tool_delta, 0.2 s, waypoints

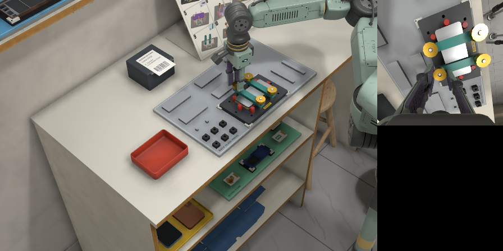R 96 1150 1246, 0 100 0, 45 0 -89, 27. Base. Camera 2080, -4 73 68, 100 5 0

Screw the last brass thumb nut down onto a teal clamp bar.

R501499500500500450515 B500500500
